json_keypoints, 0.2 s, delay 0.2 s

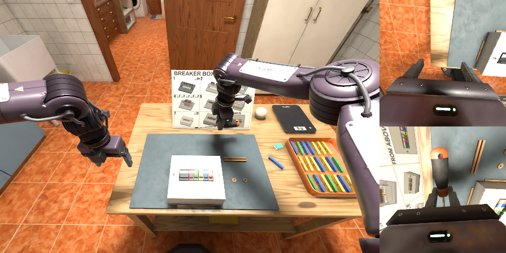R 621 -126 128, 0 3 -100, -99 -13 0, 26. L 401 260 173, 0 0 -100, -1 -100 0, 95. Base. Camera 136 3 650, 67 1 -74, 1 -100 0
{"right": {"points": [621.2, -129.4, 248.3, 644.3, -123.2, 128.5, 598.4, -129.3, 128.3]}, "left": {"points": [400.7, 260.2, 292.9, 400.4, 202.9, 172.9, 401.1, 317.7, 173.0]}, "base": [0.0, 0.0, 0.000]}

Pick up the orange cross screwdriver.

{"right": {"points": [586.6, -132.6, 262.0, 595.3, -112.5, 143.6, 578.4, -123.0, 142.2]}, "left": {"points": [400.6, 259.9, 293.0, 400.4, 202.6, 173.0, 401.1, 317.4, 173.1]}}
